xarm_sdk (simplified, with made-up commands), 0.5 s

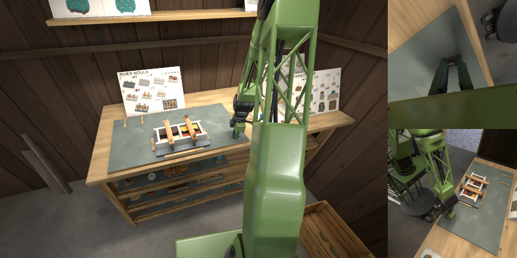R 650 -164 857, 0 0 -100, -99 14 0, 19. Base. Camera 22 182 1534, 73 -11 -67, -15 -99 0
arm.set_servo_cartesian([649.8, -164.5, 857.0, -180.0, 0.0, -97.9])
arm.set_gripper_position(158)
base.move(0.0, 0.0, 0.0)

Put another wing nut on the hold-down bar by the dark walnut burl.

arm.set_servo_cartesian([683.3, -145.7, 884.2, -179.9, 0.0, -85.4])
arm.set_gripper_position(133)
base.move(0.0, -0.1, 0.0)
